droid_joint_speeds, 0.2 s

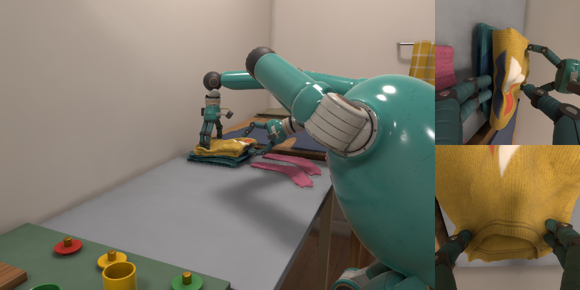R joints 125 39 -85 54 100 -88 -58, 662 -89 58, 2 0 -100, -17 98 -1, 108, tips 0 -63 146, 12 62 147, -12 62 147. L joints 149 9 -110 103 -119 93 140, 509 -107 77, 88 15 -45, 45 8 89, 46, tips 0 32 145, 12 -31 146, -12 -31 146. Torso joints 328. Base. Camera -163 1045 425, 56 -79 -26, -82 -58 -1

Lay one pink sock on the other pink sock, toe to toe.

[0.00, 0.00, 0.00, 0.00, 0.00, 0.00, 0.00, 0.15, 0.000, 0.000, 0.000, 0.000, 0.000, 0.000, 0.000, 0.000, 0.000, 0.01, 0.00, 0.05, 0.04, 0.05, 0.03, 0.01, 0.64, 0.000, 0.000, 0.000, 0.000, 0.000, 0.000, 0.000, 0.000, 0.000, 0.000, 0.000, 0.000, 0.00]
